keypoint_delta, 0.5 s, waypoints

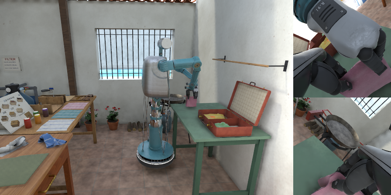R 482 553 1942, -1 100 -1, -8 1 100, 5, tips 15 28 125, 22 48 125, 6 50 126. L 563 552 1937, 0 100 0, -9 0 100, 5, tips 15 -31 125, 21 -51 126, 5 -51 126. Base. Camera 682, 0 27 96, 100 0 0

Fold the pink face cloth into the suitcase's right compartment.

R538449495499501506500500496t503531489i497482491m499489494 L538450495500500496500500507t503466486i498520490m500511494 B500500500
